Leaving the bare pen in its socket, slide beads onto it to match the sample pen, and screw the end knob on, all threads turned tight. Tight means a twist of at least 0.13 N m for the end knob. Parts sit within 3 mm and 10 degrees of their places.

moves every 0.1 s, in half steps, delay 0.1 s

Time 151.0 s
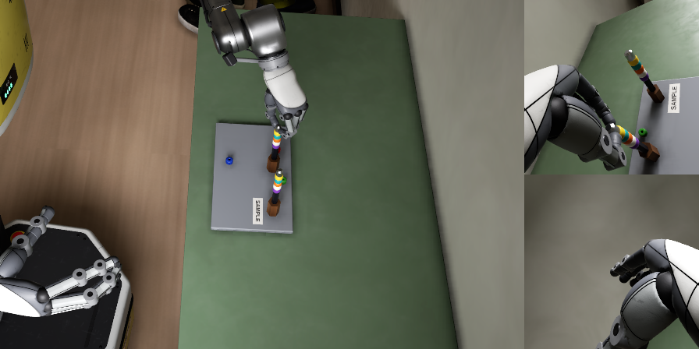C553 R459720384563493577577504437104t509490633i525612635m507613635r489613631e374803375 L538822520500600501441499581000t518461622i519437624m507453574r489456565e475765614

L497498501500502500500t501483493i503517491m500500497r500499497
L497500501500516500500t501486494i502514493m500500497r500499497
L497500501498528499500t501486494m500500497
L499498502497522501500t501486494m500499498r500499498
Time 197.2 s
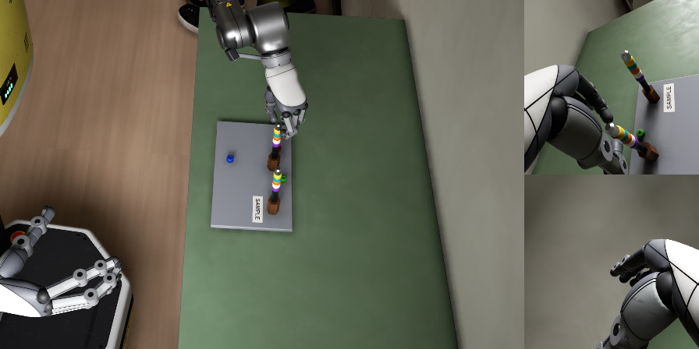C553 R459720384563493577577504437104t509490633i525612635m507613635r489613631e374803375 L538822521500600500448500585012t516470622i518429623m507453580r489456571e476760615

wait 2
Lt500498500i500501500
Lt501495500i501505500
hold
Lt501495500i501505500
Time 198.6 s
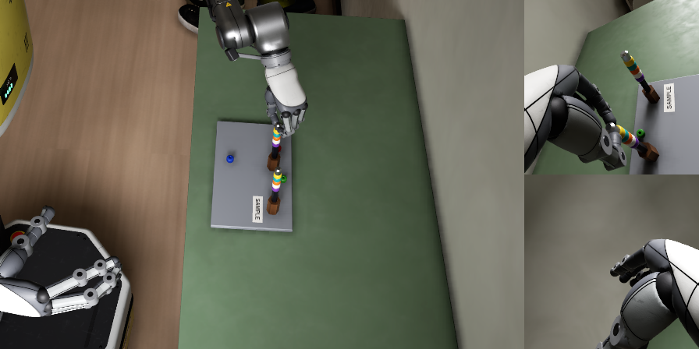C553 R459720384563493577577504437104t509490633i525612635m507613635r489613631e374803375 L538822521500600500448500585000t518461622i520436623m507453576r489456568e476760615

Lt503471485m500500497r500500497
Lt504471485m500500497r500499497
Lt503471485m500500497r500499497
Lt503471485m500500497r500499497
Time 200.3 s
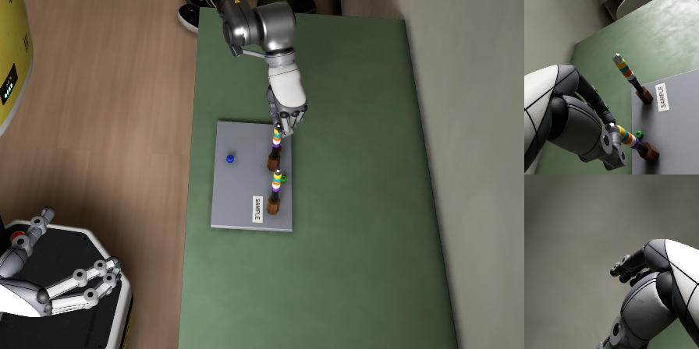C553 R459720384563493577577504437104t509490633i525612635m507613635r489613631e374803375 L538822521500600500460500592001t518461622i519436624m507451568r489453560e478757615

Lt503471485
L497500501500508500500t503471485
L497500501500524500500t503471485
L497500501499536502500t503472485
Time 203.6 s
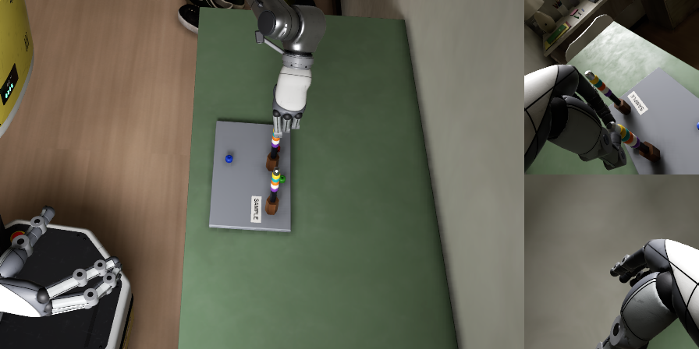C553 R459720384563493577577504437104t509490633i525612635m507613635r489613631e374803375 L538822521500600500511500599001t518460622i519436624m507451568r489453560e485753608

Li500499500
Lt500501500
Lt500501500i500499500
L499498502t500501500i500499500
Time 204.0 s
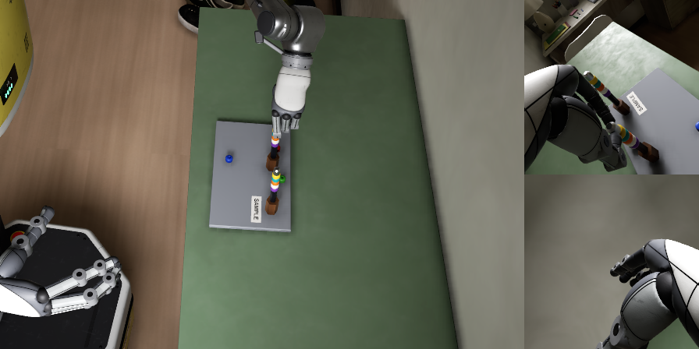C553 R459720384563493577577504437104t509490633i525612635m507613635r489613631e374803375 L538822521500600500511500599003t518462622i518434624m507451568r489453560e485753608

Lt499505500i499495500m500500501r500500501
Lt499507499i499494499m500501506r500502505
Lt499506500i500496500m500502508r500501505
Li500499500m500502508r500501506
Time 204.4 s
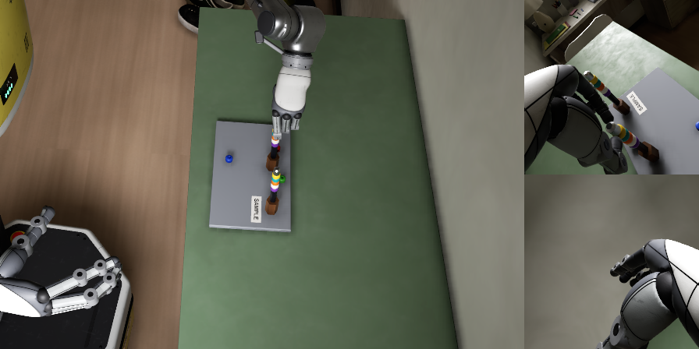C553 R459720384563493577577504437104t509490633i525612635m507613635r489613631e374803375 L538822521500600500511500599011t517468622i518429624m507452571r489455563e485753608

Lt500501500m499500506r500501506
hold
Lm500499502r500501504
Lr500501502
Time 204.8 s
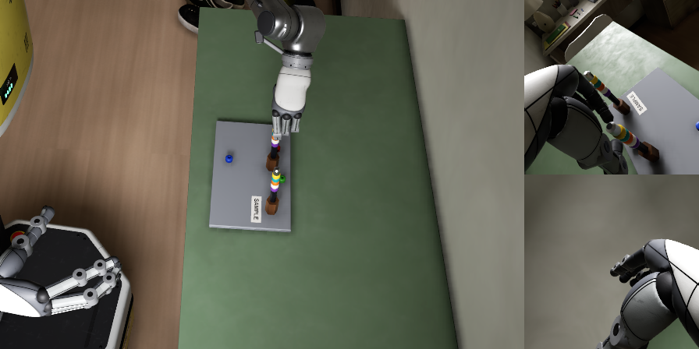C553 R459720384563493577577504437104t509490633i525612635m507613635r489613631e374803375 L538822521500600500511500599012t516470622i518429624m506453579r489456570e485753608

Lm500500501
hold
L495498503e503494499
L493498502500486500500
L495498503500460500500
L496500505500442500500
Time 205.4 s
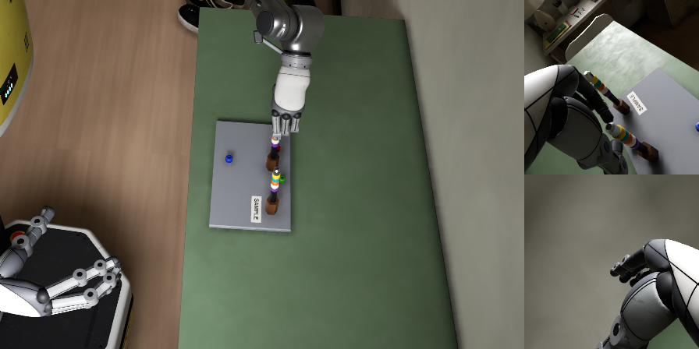C553 R459720384563493577577504437104t509490633i525612635m507613635r489613631e374803375 L537822521500600500508500600012t516470622i518429624m507453580r489457571e485752609

L496498505500436500500
L495498503499448497500
L498498499499472497500
hold
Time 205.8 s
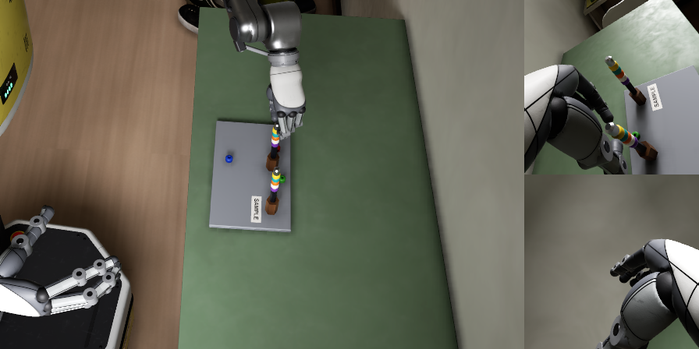C553 R459720384563493577577504437104t509490633i525612635m507613635r489613631e374803375 L537822521499600501468499595012t516470622i518429624m507453580r489457571e480753614

hold
hold
hold
Lt500499500i500502499
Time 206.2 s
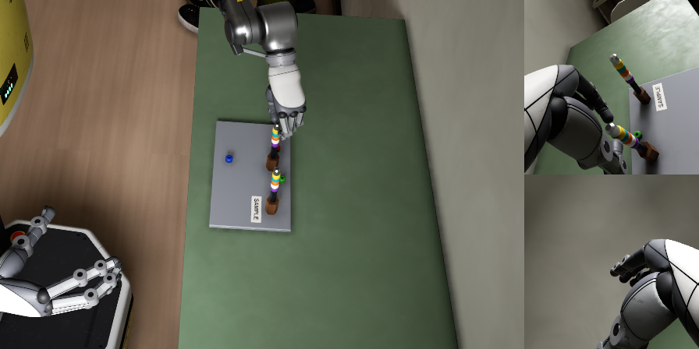C553 R459720384563493577577504437104t509490633i525612635m507613635r489613631e374803375 L537822521500600500464500593012t516470622i518429624m507453580r489457571e479754615

Lt501496500i501506499
Li501505500
Lt501496500i501504500
Lt501496500i500505500
Lt501496500i500505500
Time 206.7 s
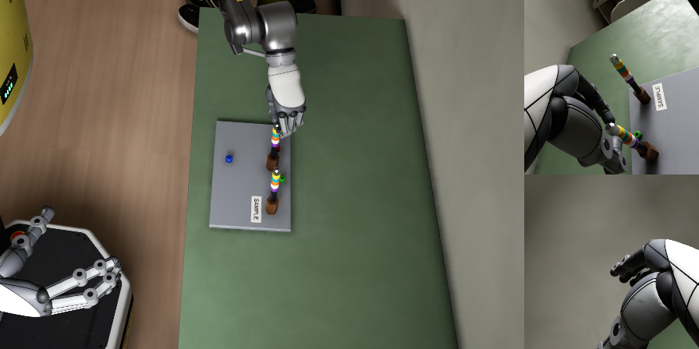C553 R459720384563493577577504437104t509490633i525612635m507613635r489613631e374803375 L537822521500600500464500593005t517465622i519434624m507453580r489457571e479754615

Lt501496500i500505500
Lt500496499i501505498
Lt501485494i503515491m500500498r500500498
Lt503475488i506524484m500500496r500500497
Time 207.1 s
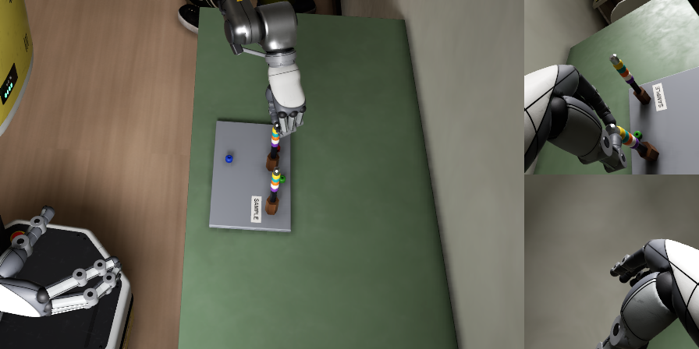C553 R459720384563493577577504437104t509490633i525612635m507613635r489613631e374803375 L537822521500600500464500593001t517463622i519437624m507453580r489457571e479754615

Lt503471485i506527481r500500497
Lt503470485m500500497r500500497
Lt503471485i506528481m500500497r500500497
Lt502475489i505524485m500500497r500500497
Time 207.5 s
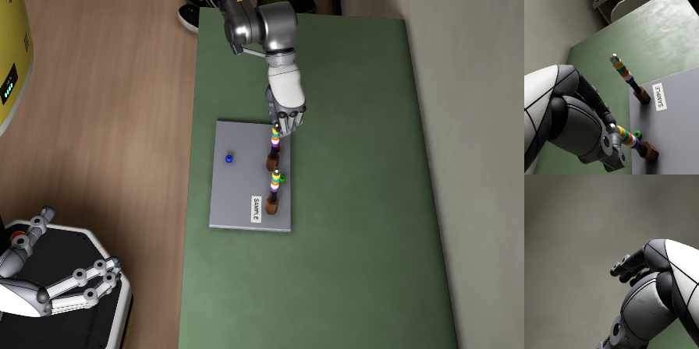C553 R459720384563493577577504437104t509490633i525612635m507613635r489613631e374803375 L537822521500600500464500593001t518462622i519437624m507453575r489456567e479754615

Lt502481492i504519489m500500497r500499497
L497500501498502499500t501486495i502514493m500500497r500499497
L497500501498516499500t501487495m500500497r500499497
L497498501500528500500t501487495m500500497r500499497
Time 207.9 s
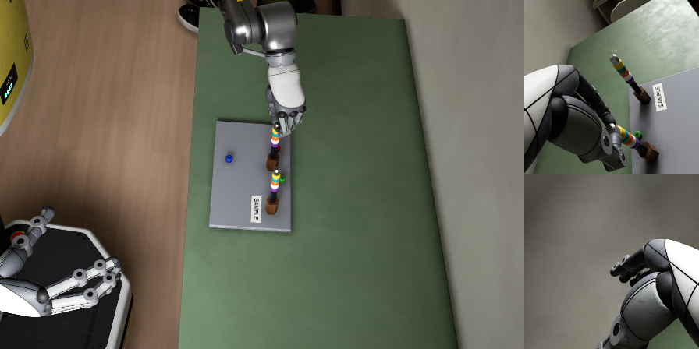C553 R459720384563493577577504437104t509490633i525612635m507613635r489613631e374803375 L537822521500600500466500594001t518462622i519437624m507453571r489456563e479753615

L498498499500522500500t501485494i503516492m500499498
Lt501485494m500499498r500499499
Lt501485494m500499499r500499499
Lt501485494
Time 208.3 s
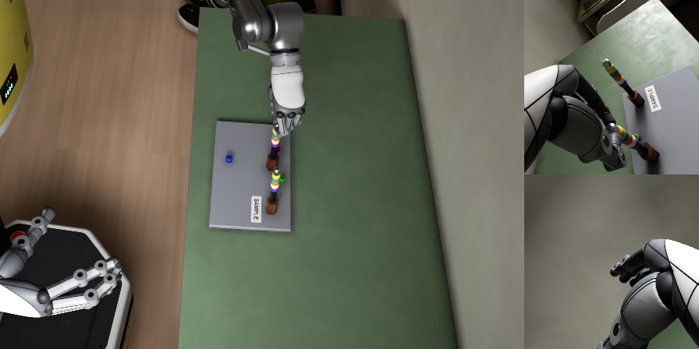C553 R459720384563493577577504437104t509490633i525612635m507613635r489613631e374803375 L537822521500600500477500597001t518462622i519437624m507452568r489454561e481752614

L497500503500504500500t501481491i504520488
L497500501500516500500t502478490i505522486
L497500501500528500500t502475488i505525484
L497500501500522500500t503473486i506527481
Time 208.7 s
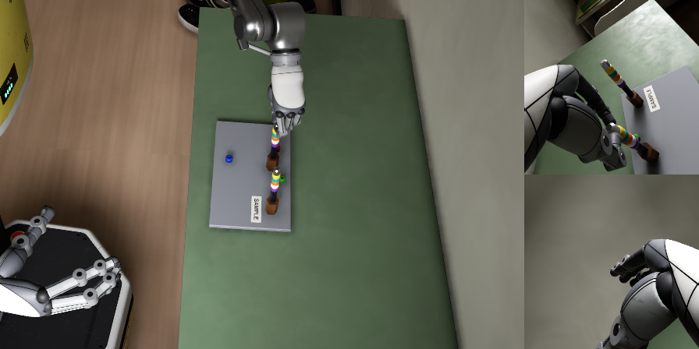C553 R459720384563493577577504437104t509490633i525612635m507613635r489613631e374803375 L537822521500600500484500599001t518462622i519437624m507452568r489454560e482751612

Lt503472486i507529480
Lt503472486
Lt503472486
L495500503500504500500t503472486
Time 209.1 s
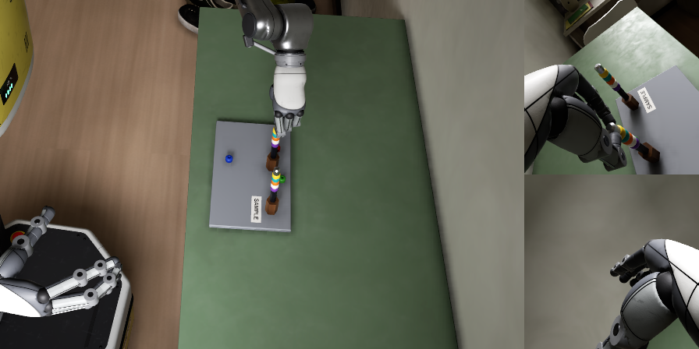C553 R459720384563493577577504437104t509490633i525612635m507613635r489613631e374803375 L538822521500600500491500600001t518461622i519437624m507452568r489454560e483751612

L497500503500516500500t503472486
L497500503500528500500t503472485
L495500503500524500500t503473486
Lt503473486
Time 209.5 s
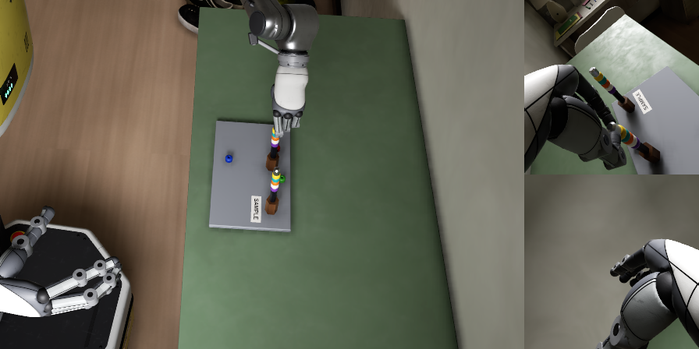C553 R459720384563493577577504437104t509490633i525612635m507613635r489613631e374803375 L538822521501600499503501600000t518460621i519437624m507452568r489454560e484751610

L495500503502502501500t503473487
Lt503474487
Lt502474487i507529479
Lt502474487
L497500501500502500500t502474487
L497500501500510500500t502474487
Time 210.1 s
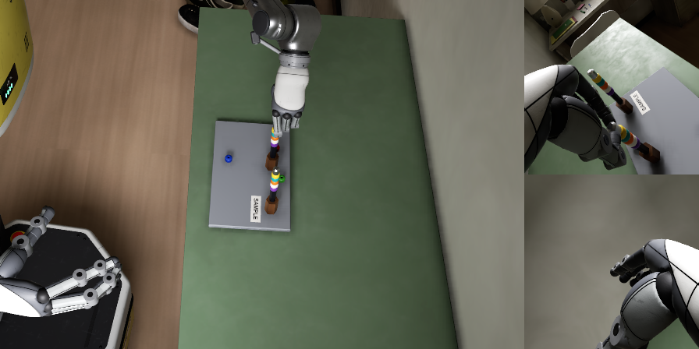C553 R459720384563493577577504437104t509490633i525612635m507613635r489613631e374803375 L537822521500600499505501600000t518460622i519437624m507452568r489454560e484751609

L496500501502516501500t502474487
L496500501502512501500t502474487
Lt502474487
Lt502474487
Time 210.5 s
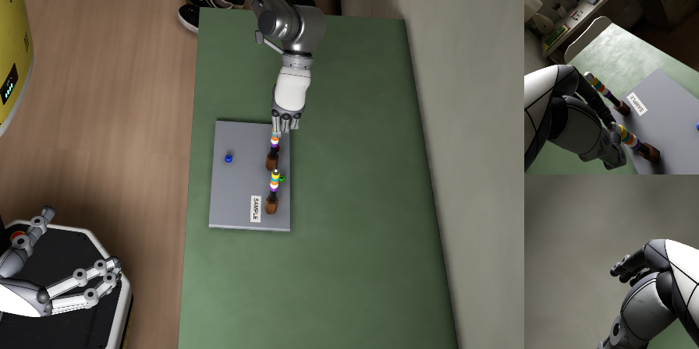C553 R459720384563493577577504437104t509490633i525612635m507613635r489613631e374803375 L538822521500600499512501599000t518460621i519437624m507452568r489454560e486751608

Lt502474487
L495500503501504498500t502474487
L495500503501510498500t502474487
L495500503500516500500t502474487
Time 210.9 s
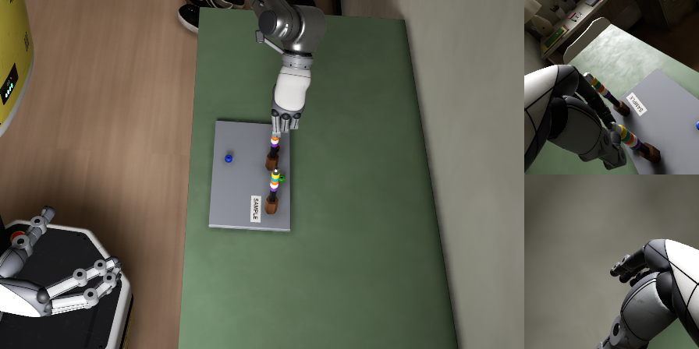C553 R459720384563493577577504437104t509490633i525612635m507613635r489613631e374803375 L538822521500600499514501599000t518460621i519437624m507452568r489454560e486752608

L495500503502514501500t502474487
Lt502474487
Lt502474487
Lt502474487
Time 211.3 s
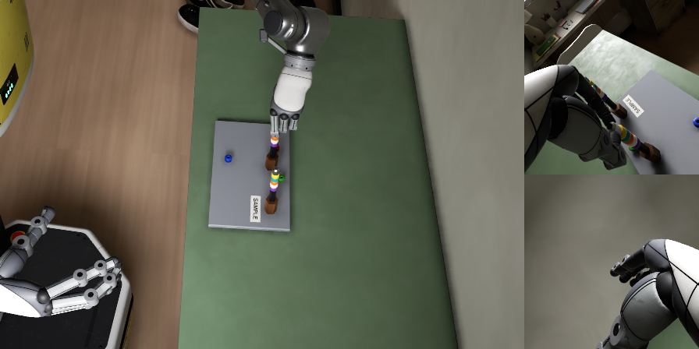C553 R459720384563493577577504437104t509490633i525612635m507613635r489613631e374803375 L537822521500600499521501598000t518460621i519437624m507452568r489454560e487752606

Lt501480491i505523485
Lt500493498i502509496
Lt500501500i500499500
hold
Lt500501500
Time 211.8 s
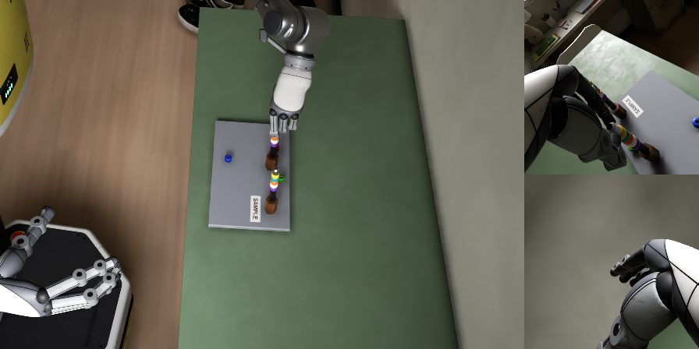C553 R459720384563493577577504437104t509490633i525612635m507613635r489613631e374803375 L537822521500600500521500598002t518462622i518435625m507452568r489454560e487752606

Li500500499
Lt500502500i500498500
L499498502t499507500i499493499m500501504r500501503
Lt499508500m500502507r500503506
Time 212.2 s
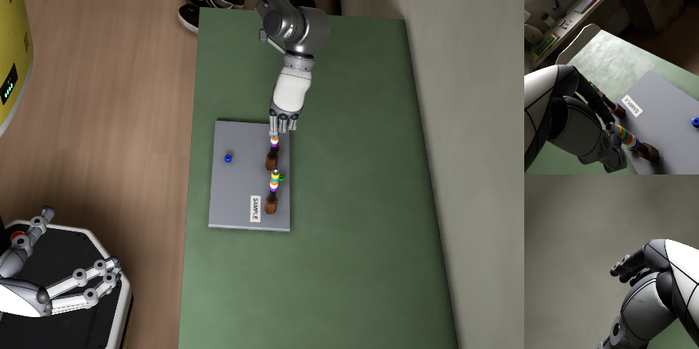C553 R459720384563493577577504437104t509490633i525612635m507613635r489613631e374803375 L537822521500600500521500598005t517464622i518433624m507452568r489454560e487752606

Lt499505500i499497499m500502508r500502508
Lt500501500m500500507r500501506
Li500501500m500499505r500500505
hold
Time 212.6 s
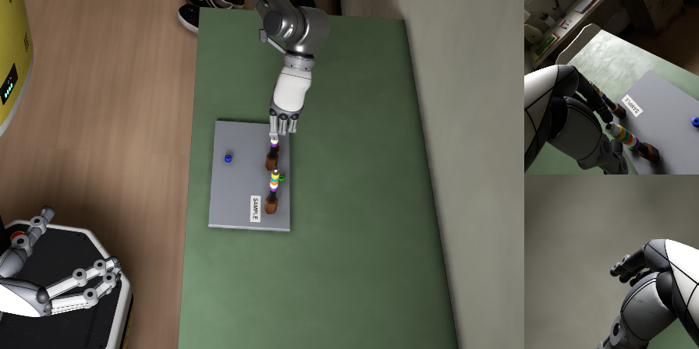C553 R459720384563493577577504437104t509490633i525612635m507613635r489613631e374803375 L537822521500600500521500598012t516469622i518429623m507453578r489456569e487752606

hold
L499500504500458500500m500500501r500500501e487488525
L498500506500418500500
L492498504498404499500e453526552
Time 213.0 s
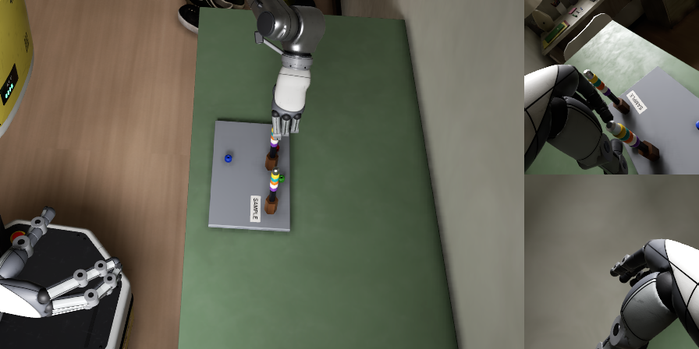C553 R460721383563493577577504437104t509490633i525612635m507613635r489613631e374803375 L538823521500600501502499600012t516469622i518429623m507453580r489456571e486751608

L489496501496408499500e447562537
L494496500497438497500
L498496499497474497500
hold
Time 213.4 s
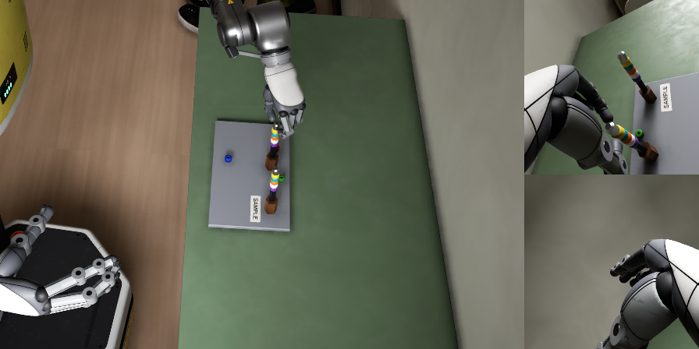C553 R459720384563493577577504437104t509490633i525612635m507613635r489613631e374803375 L537822522500600500452500587012t516469622i518429623m507453580r489456571e477758616

L498500499
hold
L496498501
hold
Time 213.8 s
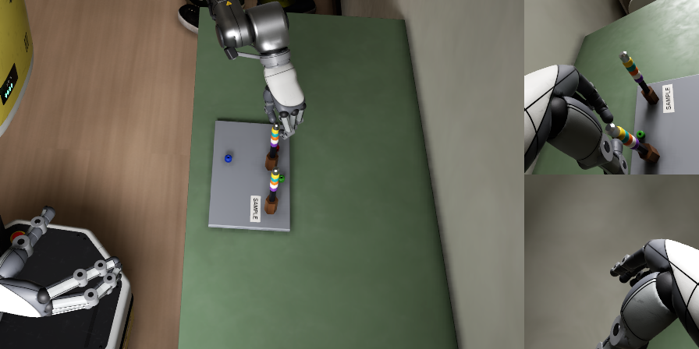C553 R459720384563493577577504437104t509490633i525612635m507613635r489613631e374803375 L537822521500600499451501587012t516469622i518429623m507453580r489456571e476759616

Lt500498500i500503500
L498500499t501496500i501505500
hold
Lt501496500i501505500
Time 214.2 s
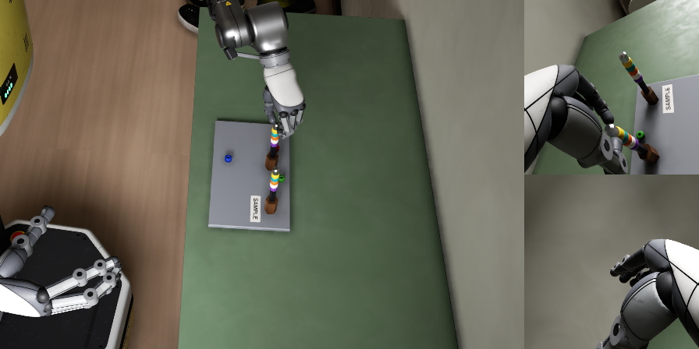C553 R459720384563493577577504437104t509490633i525612635m507613635r489613631e374803375 L537822521500600499451501587008t517467622i518433624m507453580r489456571e476759616

Lt500496500i500505500
Li500505500
Lt500500501i500502500
Lt501491497i502509495m500500499r500500499
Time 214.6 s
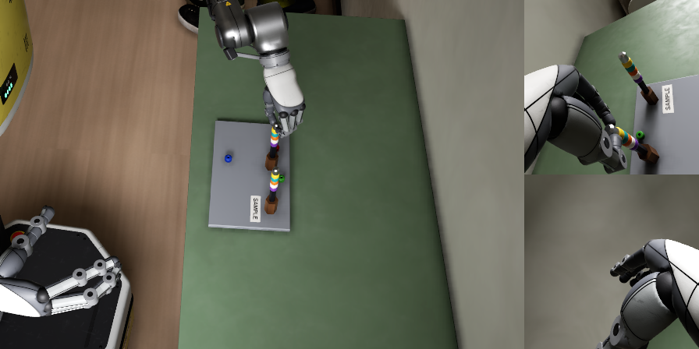C553 R459720384563493577577504437104t509490633i525612635m507613635r489613631e374803375 L537822521500600499451501587003t517464622i519437624m507453580r489456571e476759616

Lt502480492i504519489m500500497r500500497
Lt503471486i506526482m500500496
Lt503472486r500500497
Lt503470485i506527481m500500497r500500497
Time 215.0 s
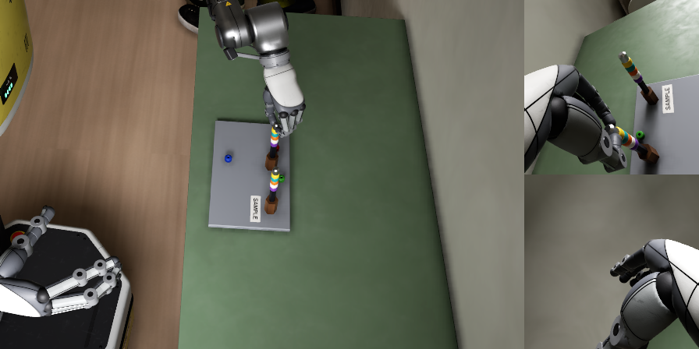C553 R459720384563493577577504437104t509490633i525612635m507613635r489613631e374803375 L537822521500600499451501587001t517463622i519438623m507453576r489456568e476759616

Lt503472486i506526483m500500497r500500497
Lt502477490i504522487m500500497r500500497
Lt501483493i503517491m500500497r500499497
L497498501502506501500t501486495i502514493m500500497r500499497
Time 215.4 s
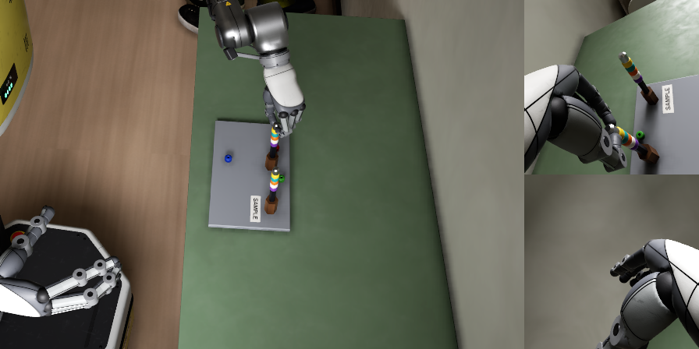C553 R459720384563493577577504437104t509490633i525612635m507613635r489613631e374803375 L537822521500600499451501587001t518462622i520437624m507453573r489456565e476759616

L497498501502522501500t501487495m500500497r500499497
L499498502500526500500t501486494m500500497
L499498502500516500500t502483493i503516491m500499498r500499498
L497500501500506500500t502482492i504517490r500498499
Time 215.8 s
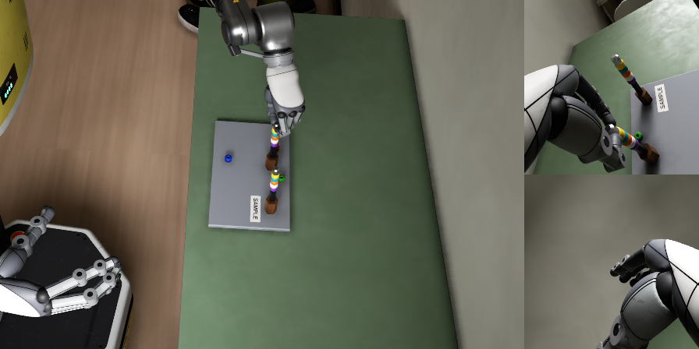C553 R459720384563493577577504437104t509490633i525612635m507613635r489613631e374803375 L537822521500600500463500593001t517463622i519438624m507453569r489455561e478756615

Lt502482492m500499499
Lt502480491i504519489
L497500501500506500500t503476489i505523486
L499500502500522500500t503473487i506525484
L497500501500526500500t503471485i506527481
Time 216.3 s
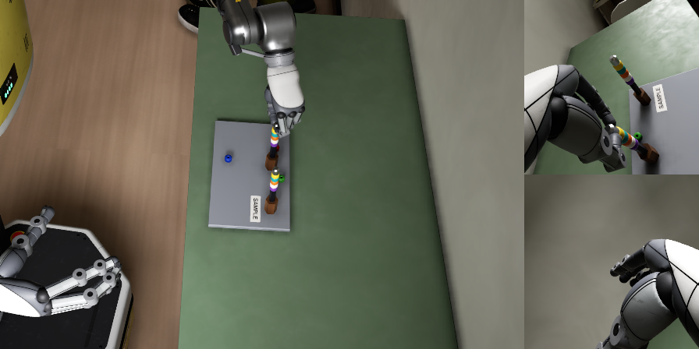C553 R459720384563493577577504437104t509490633i525612635m507613635r489613631e374803375 L537822521500600500465500594002t517462622i519438624m507452568r489453560e479755615

L497500501500516500500t503471485i506528481
Lt503471485
Lt503471485
Lt503471485
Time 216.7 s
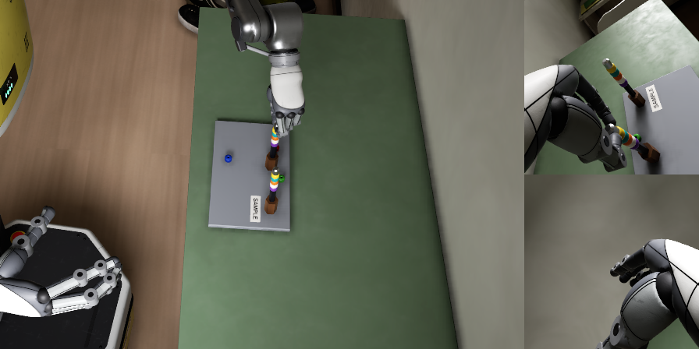C553 R459720384563493577577504437104t509490633i525612635m507613635r489613631e374803375 L537822521500600500476500597001t518462622i519437624m507452568r489453560e481753614

L495500503500508500500t503471485
L495500503500522500500t503471485
L496500501500528500500t503471484
Lt503471485
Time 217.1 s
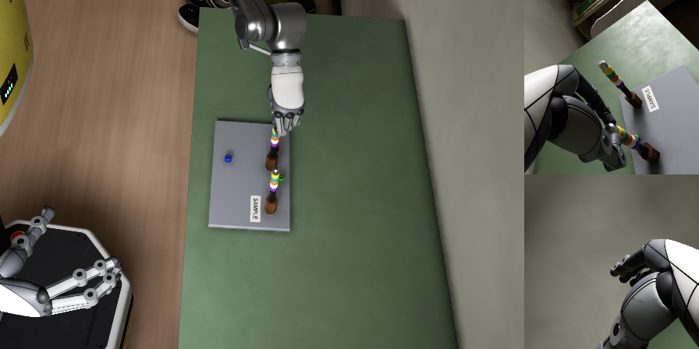C553 R459720384563493577577504437104t509490633i525612635m507613635r489613631e374803375 L537822521501600500485500599001t518462622i519437624m507452568r489453560e481752613

Lt503471485
L496500501500502500500t503471485
Lt503471485
Lt503471484
L496500501500506500500t503471484
L496500501500514500500t503471484
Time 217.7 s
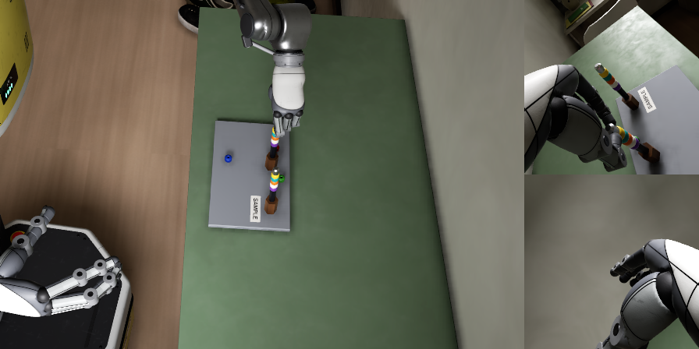C553 R459720384563493577577504437104t509490633i525612635m507613635r489613631e374803375 L537822521501600500490500600001t518462623i519438624m507452568r489453560e483752612

L496500501499516502500t503471484
Lt503471484
L496500501500504500500t503471484
Lt503471484
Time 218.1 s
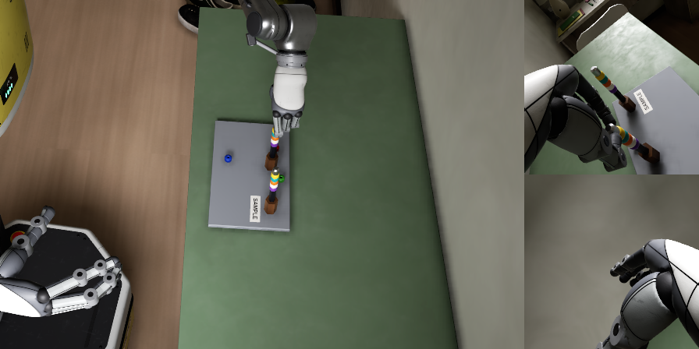C553 R459720384563493577577504437104t509490633i525612635m507613635r489613631e374803375 L537822521500600500498500600001t518462622i519438624m507452568r489453560e483752611

Lt503471484
L496500501500508500500t503471484
L496500501500522500500t503471484
L496500501500528500500t503471484
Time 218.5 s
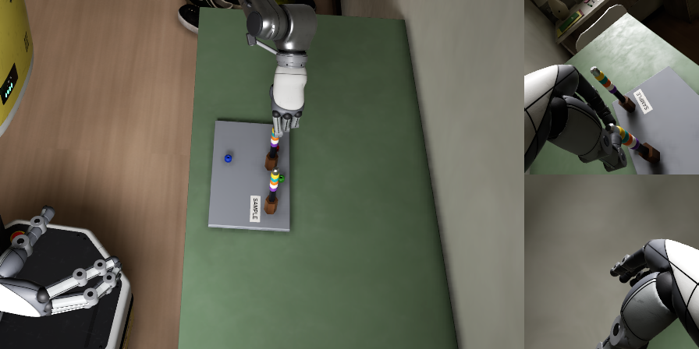C553 R459720384563493577577504437104t509490633i525612635m507613635r489613631e374803375 L537822521500600500502500600001t518462622i519437624m507452568r489453560e484752609

Lt503471485
Lt503471485
L495500503502502501500t503471485
Lt503471484
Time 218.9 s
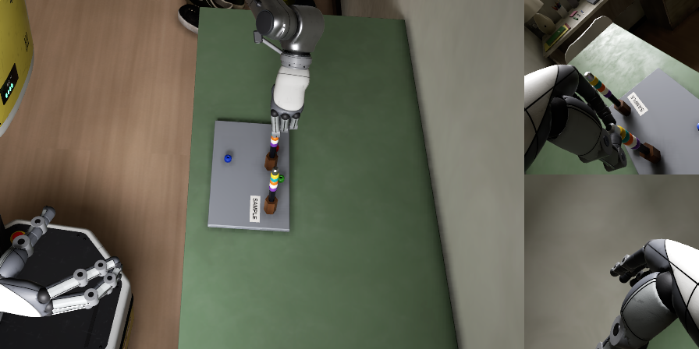C553 R459720384563493577577504437104t509490633i525612635m507613635r489613631e374803375 L537822521500600499512501599001t518462622i519437624m507452568r489453560e485752608

Lt503471484
L496500501500506500500t503471484
L496500501500514500500t503471485
L496500501500516500500t503471485
